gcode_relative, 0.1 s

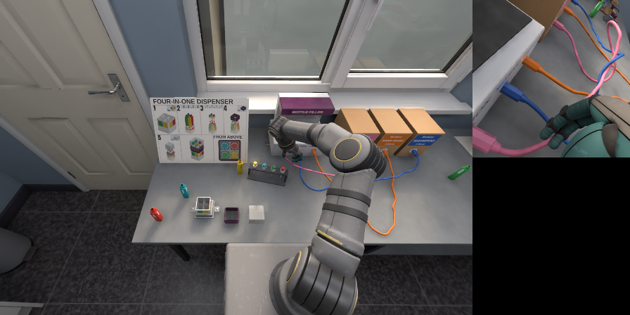R 553 -73 82, 16 14 -98, -21 -96 -17, 30, tips 13 18 104, 20 61 105, 6 61 105. Base. Head 0 52. Camera 15 159 772, 62 0 -79, 0 -100 0

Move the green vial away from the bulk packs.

G91 G1 X-1.5 Y-0.5 Z7.4 A-0.3 B0.2 C0.8 S32.3
M100 (thumb) 0.3 -2.5 0.0
M100 (index) 0.7 2.3 0.0
M100 (middle) 0.0 3.0 0.0
